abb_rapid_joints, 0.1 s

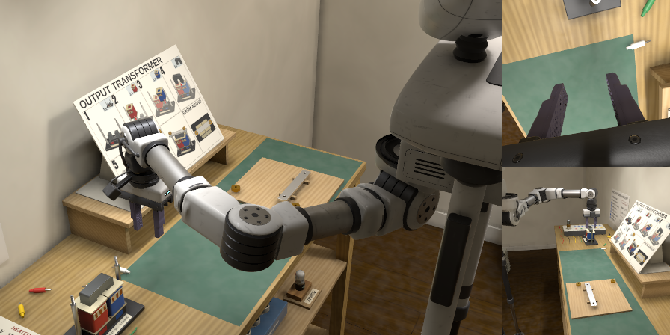R joints -67 98 85 97 82 94 60, 739 170 179, 0 2 -100, 100 0 0, 45. Torso joints 659. Base. Camera 16 1046 1016, 40 -75 -52, -88 -47 0
MoveAbsJ [-67.3,98.0,84.9,96.6,82.5,94.3,59.9], vmax, fine, tool0;
g_MoveTo 44.8;
Set_torso [658.9];
Set_base [0.0,0.0,0.0];

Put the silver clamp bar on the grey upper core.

MoveAbsJ [-64.4,97.5,85.4,103.4,81.9,92.7,50.3], vmax, fine, tool0;
Set_base [-0.1,0.2,0.0];
